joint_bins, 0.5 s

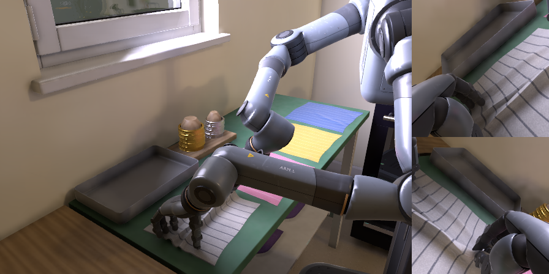R joints 74 -7 -87 68 -144 87 -70, 409 213 817, 1 -1 -100, 98 -22 1, 0, tips 18 51 118, 25 63 124, 6 67 125, -14 59 121. L joints -15 36 5 110 48 -59 -18, 466 403 803, 0 -1 -100, -95 32 0, 67, tips 17 -8 126, 27 -87 126, 6 -96 125, -17 -93 121. Torso joints 689. Base. Camera 182 950 1344, 34 -84 -43, -93 -36 -3

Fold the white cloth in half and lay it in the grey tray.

124 125 125 124 127 125 129 1 128 128 128 128 128 129 128 128 128 128 128 128 129 131 131 134 130 121 133 235 128 139 126 129 118 126 128 125 127 127 122 128 128 128 128 128
